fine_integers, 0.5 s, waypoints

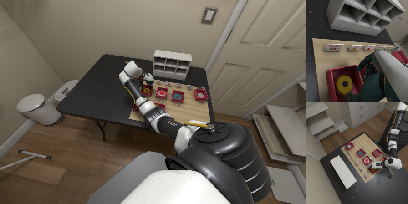R 552 -416 821, 0 0 -100, -5 -100 0, 36, tips 15 12 124, 15 82 125, 6 44 71, -10 40 62, -21 39 56. Base. Head -40 49. Camera 87 -54 1387, 44 -42 -79, -64 -77 5
55188,-41628,82149,31373,-721,-35,3604,1511,1167,12429,1474,8154,12521,646,4386,7084,-978,3985,6249,-2141,3937,5572,0,0,0,-6982,8543

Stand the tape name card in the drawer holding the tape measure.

55207,-41625,82372,31372,-718,-69,3868,1516,810,12478,1624,8656,12571,595,4395,8016,-974,4042,6597,-2112,3862,5925,-4,-3,0,-6977,8545
